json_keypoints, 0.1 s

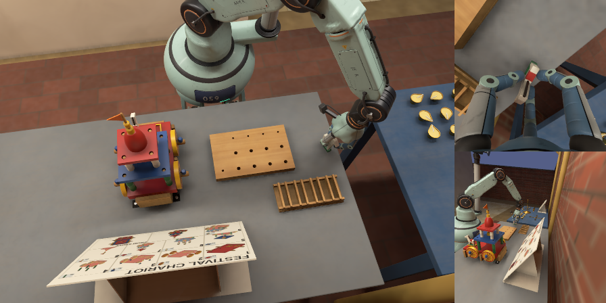R 319 336 45, -14 -14 -98, -31 95 -9, 25, tips 0 -20 147, 18 11 147, -18 10 147. Base. Camera 777 -63 968, -45 6 -89, 15 99 -1
{"arm": {"points": [335.9, 352.5, 163.1, 325.7, 314.8, 47.4, 311.9, 357.4, 43.5], "thumb": [0.0, -20.0, 146.5], "index": [17.8, 10.7, 146.8], "middle": [-18.1, 10.0, 146.7]}, "base": [0.0, 0.0, 0.000]}

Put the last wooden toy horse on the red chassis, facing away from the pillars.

{"arm": {"points": [335.9, 352.5, 163.1, 324.3, 319.1, 47.0, 313.3, 353.1, 43.9], "thumb": [0.0, -15.0, 146.5], "index": [13.8, 7.7, 146.8], "middle": [-13.1, 8.0, 146.7]}}
